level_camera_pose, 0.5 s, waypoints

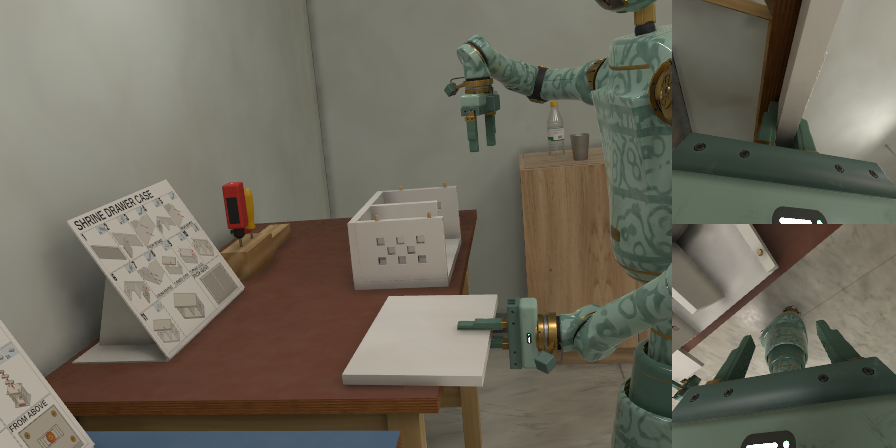R 324 247 1906, 0 100 0, 57 0 82, 84. L 168 489 1300, -97 -1 25, 1 -100 0, 17. Base. Camera 1297, -2 21 98, 99 11 0
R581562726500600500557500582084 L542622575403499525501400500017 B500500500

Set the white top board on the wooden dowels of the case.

L541606578408499539501400500000
